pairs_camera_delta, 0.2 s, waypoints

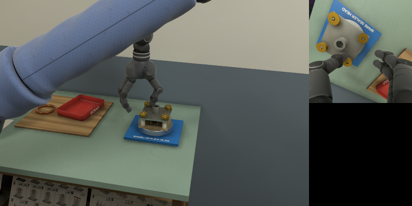R -54 4 1182, -4 90 43, -95 10 -31, 72, tips 0 -47 176, 15 47 178, -15 47 178. Base. Camera 620, 4 -90 -43

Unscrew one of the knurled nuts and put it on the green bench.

position x=+3 y=-8 z=+18 rotation rx=+0.1 ry=-0.2 rz=-0.2 grip=+5 thumb thumb_x=+0 thumb_y=-5 thumb_z=+0 index index_x=+0 index_y=+0 index_z=+0 middle middle_x=+0 middle_y=+0 middle_z=+0 | base forward=+0 left=+0 turn_left=+0.0
